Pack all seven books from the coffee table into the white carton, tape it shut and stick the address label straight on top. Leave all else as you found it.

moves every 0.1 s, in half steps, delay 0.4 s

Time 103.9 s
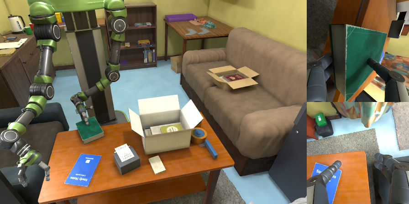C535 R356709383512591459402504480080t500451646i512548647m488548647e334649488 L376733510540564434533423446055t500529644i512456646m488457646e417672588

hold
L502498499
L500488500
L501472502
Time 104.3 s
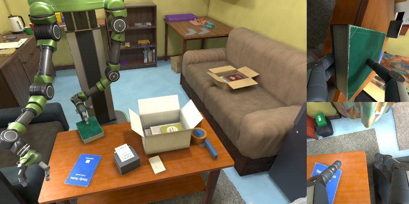C535 R356709383512591459402504480080t500451646i512548647m488548647e334649488 L376733510541562433533422447050t500528644i512461645m488461645e417672588

L501458502
L504442499
L506426492
L512414482t500479491i500519497m500521496
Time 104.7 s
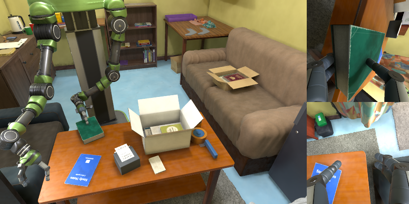C535 R356709383512591459402504480080t500451646i512548647m488548647e334649488 L376731510541562433533422447047t500526644i512462645m488462645e417673588

L518402468t500482492i500521496m500522495
L528398457t500480492i500526494m500528493
L532394450
L529390455t500479491m500525494
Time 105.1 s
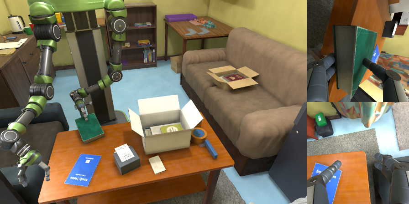C535 R356709383512591459402504480080t500451646i512548647m488548647e334649488 L377721509540564434533423446038t500517642i512462646m488462646e422674590

L522382467t500477490i500521496m500523495
L521372478497496497500
L530364482495488497500
L544364480495478497500
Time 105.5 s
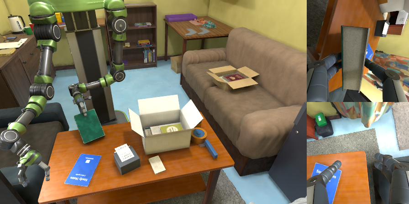C535 R356709383512591459402504480080t500451646i512548647m488548647e334649488 L381704502540565435534424445035t500518643i512466646m488466645e427674591

L556366477495472497500
L568370474497468495500
L580376473497466495500
L588384473495464495500
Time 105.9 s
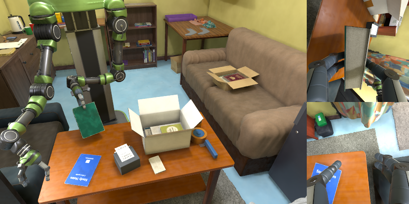C535 R356709383512591459402504480080t500451646i512548647m488548647e334649488 L386683497542565437536424446036t500518644i512466646m488466646e427674590

L595392475495464495500
R516504506498502501500 L599400474495462495500
R543510515493508504500 L603410475497462495500
R576520528489514505500 L609422473497462495500
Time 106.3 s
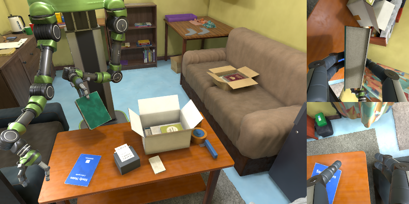C535 R356709383512591459402504480080t500451646i512548647m488548647e334649488 L398662492554564446544423453036t500518644i512465646m488466646e421673584

R601526537486518508500 L616434476497462495500
R617530543482522509500 L622450476497462495500
R625532543480524510500 L628464476496462493500
R621530542482522509500 L633478477496462493500
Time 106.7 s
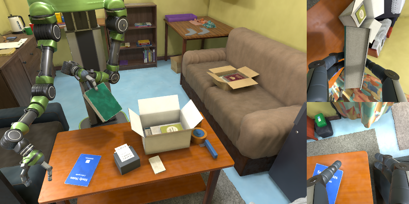C535 R360710384510590457402502482080t500451646i512548647m488548647e336651490 L415646487566563458552422465036t500518644i512465646m488466646e417670575

R607526538483520507500 L639488478496462493500
R580520528487514506500 L641498477497460495500
R546512519 L645504478497460495500
L647510478498460494500
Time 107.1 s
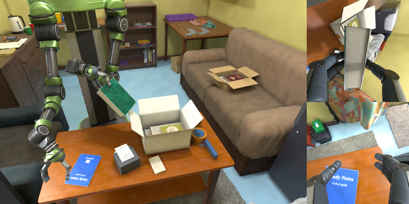C535 R379715390499586448400496495080t500451646i512548647m488548647e344660502 L436638483574562474557421478036t500518644i512465646m488466646e418668565

L647516478498462494500
L645522478498462494500
L641526479497464495500
L624530484498468494500
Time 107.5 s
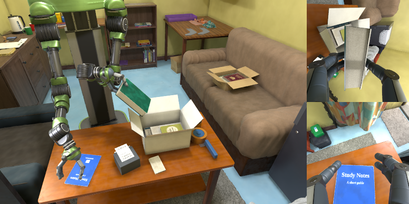C535 R391718394492582443400493503080t500451646i512548647m488548647e351663508 L460638479579560491560420492036t500518644i512465646m488466646e424665557

L598532488498476494500
L564528493499486496500
L532518498
hold
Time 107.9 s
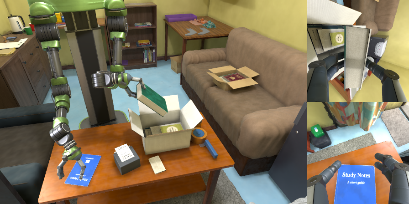C535 R391719394492582443400493503080t500451646i512548647m488548647e351663509 L485641476580559509558419506036t500518644i512465646m488466646e433662549

hold
hold
hold
L497498503501500496500
